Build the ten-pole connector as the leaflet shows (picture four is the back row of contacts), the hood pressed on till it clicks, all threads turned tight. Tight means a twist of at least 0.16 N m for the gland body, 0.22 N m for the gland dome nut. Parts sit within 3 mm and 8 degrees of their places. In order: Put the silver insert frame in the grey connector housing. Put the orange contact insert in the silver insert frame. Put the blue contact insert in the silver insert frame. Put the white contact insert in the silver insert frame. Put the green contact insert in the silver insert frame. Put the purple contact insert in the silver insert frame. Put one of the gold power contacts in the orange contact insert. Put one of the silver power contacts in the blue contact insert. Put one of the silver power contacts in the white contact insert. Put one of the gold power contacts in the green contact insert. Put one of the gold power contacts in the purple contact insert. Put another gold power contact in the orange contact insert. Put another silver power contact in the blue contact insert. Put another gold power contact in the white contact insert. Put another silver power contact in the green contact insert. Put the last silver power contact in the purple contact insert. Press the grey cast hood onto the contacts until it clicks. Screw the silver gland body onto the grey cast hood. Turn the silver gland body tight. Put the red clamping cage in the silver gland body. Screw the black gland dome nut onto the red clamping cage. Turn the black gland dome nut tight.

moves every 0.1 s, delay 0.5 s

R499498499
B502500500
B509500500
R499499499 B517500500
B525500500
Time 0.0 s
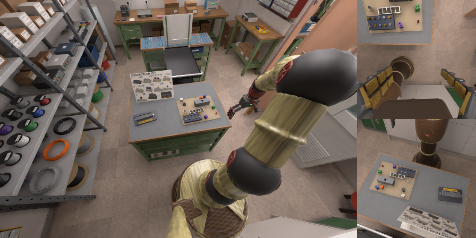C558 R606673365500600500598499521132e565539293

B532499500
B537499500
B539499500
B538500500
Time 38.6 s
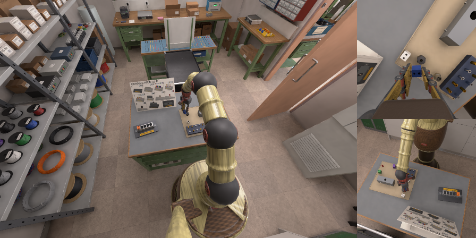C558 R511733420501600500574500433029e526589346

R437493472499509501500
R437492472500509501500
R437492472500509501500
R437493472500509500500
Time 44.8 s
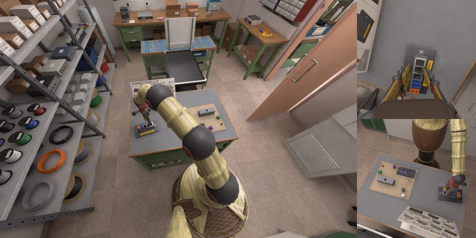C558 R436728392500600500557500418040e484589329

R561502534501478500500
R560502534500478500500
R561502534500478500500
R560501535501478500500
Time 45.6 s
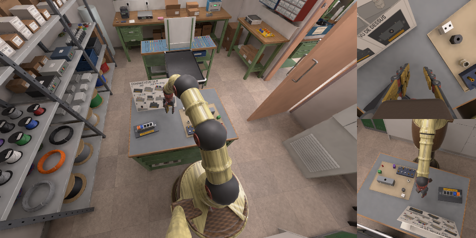C558 R485731419500600499594500466042e510591344

R526507514501486500500
R517509509500491500500
R509507504500495500500
R504503501
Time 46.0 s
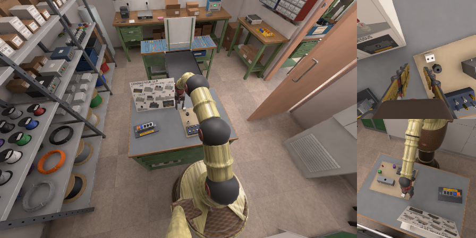C558 R507733432500600500600500496042e522596351

R500500499
hold
hold
hold
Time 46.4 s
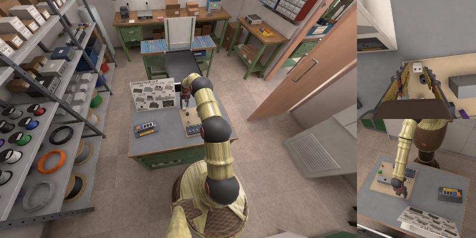C558 R517737438500600499599500514042e529603355

hold
R501498499
hold
hold
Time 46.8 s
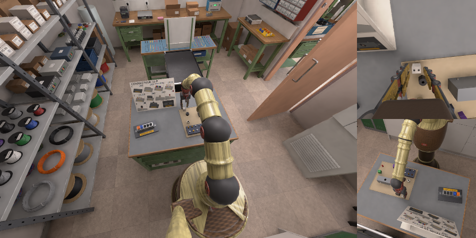C558 R517737438500600500599500515042e529603355

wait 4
R500498499
hold
hold
hold
R500502499
R500505499
R500508499
R501507499501500500480
R501507499
R501505499
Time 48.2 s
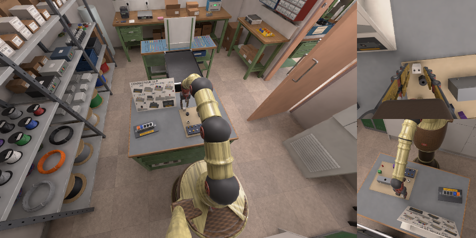C558 R517738438500600500599500515042e529603355

R500503499500500500500
hold
hold
R501498499500500500482
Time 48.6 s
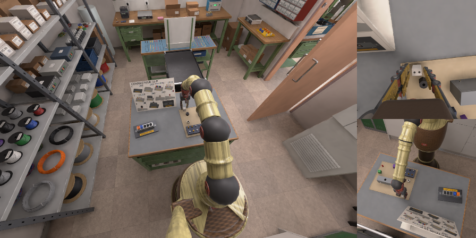C558 R517741438500600500599500515042e529606356

hold
hold
hold
hold
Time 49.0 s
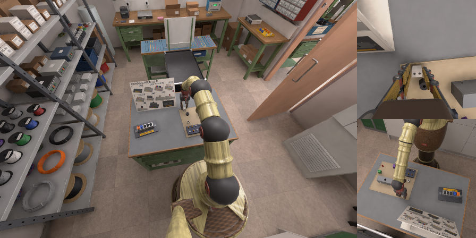C558 R517743438500600500599500515032e529607356

hold
R501494499
R500489498500501500500
R494486494500505500500
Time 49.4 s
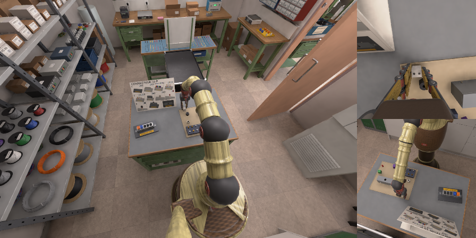C558 R517743438500600500599500515029e529607356

R484487488500509500500
R469489480500515500500
R457489473500520500500
R447490466500523499500
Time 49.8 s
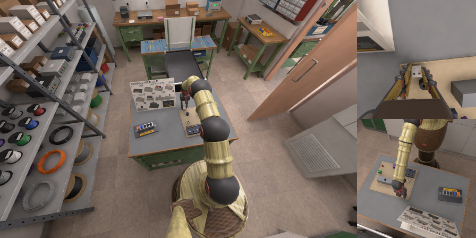C558 R517742438500600500599500515029e529607356

R442489463500523500500
R440489461499523500500
R441489462499523501500
R442489463499524501500
